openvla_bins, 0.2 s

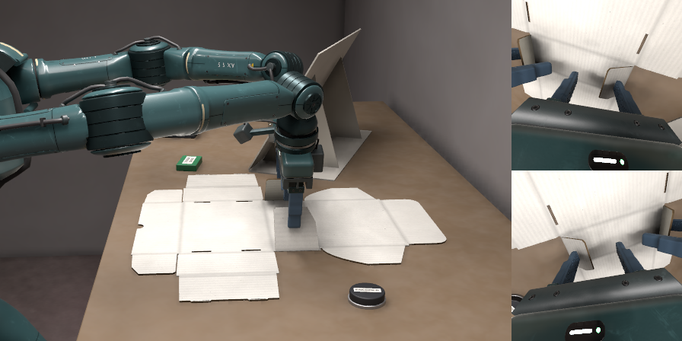R 61 61 1234, -2 84 54, -5 -54 84, 68. L 53 21 1357, 2 100 5, -7 -5 100, 66. Base. Camera 500, 0 -95 -31

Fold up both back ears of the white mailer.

128 114 110 106 129 126 178 126 107 134 150 128 129 180 128 128 128
